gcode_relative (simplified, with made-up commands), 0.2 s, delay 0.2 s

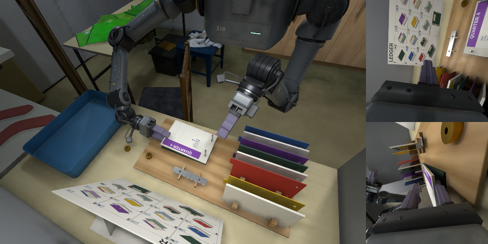R 458 -166 51, 0 96 -27, 0 -27 -96, 42. L 495 79 259, 72 -25 -65, -67 0 -74, 0. Base. Camera 817 141 704, -55 -33 -77, -43 90 -7

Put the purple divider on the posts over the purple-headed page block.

T1 G91 G1 X-0.9 Y5.9 Z19.5 A-0.3 B-6.0 C1.0 S19.0
T2 G91 G1 X0.0 Y0.0 Z0.0 A0.0 B0.0 C0.0 S0.1
